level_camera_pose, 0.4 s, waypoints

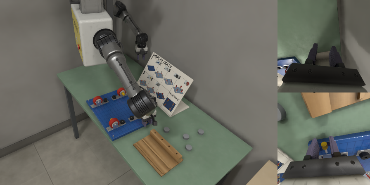R 109 1010 930, -1 100 0, -85 -1 -53, 32. L 68 904 1557, 0 100 0, 98 0 19, 36. Base. Camera 1052, 4 63 77, 100 -6 0
R527752483499600500415499447032 L517726639500600500598500519036 B500500500

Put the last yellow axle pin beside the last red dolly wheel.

R527754483500600500415500447015
